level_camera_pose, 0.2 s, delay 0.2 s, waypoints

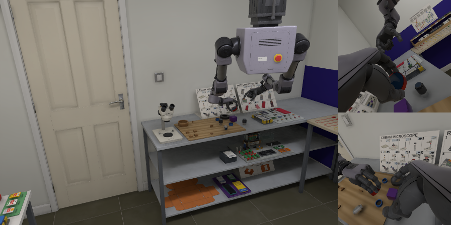R 651 621 2050, -62 72 -31, -41 5 91, 43, tips 15 7 124, 24 86 126, 5 44 74, -11 40 66, -27 38 59. L 530 695 2038, 55 82 15, -78 57 -27, 43, tips 15 -17 125, 23 -73 125, 5 -75 125, -12 -43 56, -28 -40 51. Base. Camera 1639, -2 33 94, 100 5 0
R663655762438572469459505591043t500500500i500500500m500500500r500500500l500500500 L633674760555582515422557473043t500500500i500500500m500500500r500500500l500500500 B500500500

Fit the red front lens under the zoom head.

R648668765422557474478514597043m500500501r500500499 L633674760555582515422557473029t501485498i499506499m500508498
